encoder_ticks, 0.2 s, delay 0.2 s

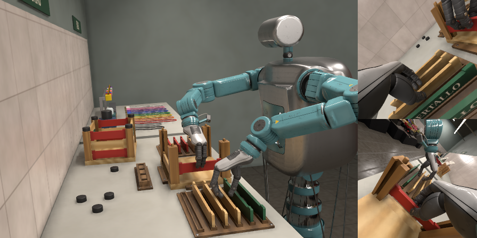R joints 90 2 -91 71 100 -51 -31, 479 140 933, 3 4 -100, -6 100 4, 3, tips 15 38 124, 21 56 125, 3 56 126. L joints 112 84 -127 129 33 -48 70, 449 351 905, 10 0 -99, -99 -1 -10, 18, tips 15 -30 125, 21 -63 125, 4 -63 125. Torso joints 289. Base. Camera 735 1334 1338, -15 -97 -19, -98 17 -5
3071,2068,1017,2853,3190,1472,1692,3,15,38,124,21,56,125,3,56,126,3324,3004,601,3521,2427,1499,2847,18,15,-30,125,21,-63,125,4,-63,125,289,0,0,2048

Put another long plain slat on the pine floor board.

3037,2060,1002,2828,3182,1495,1665,0,15,39,124,21,56,124,4,56,125,3301,2991,590,3508,2388,1516,2881,2,15,-40,125,21,-56,125,5,-55,126,289,0,0,2048
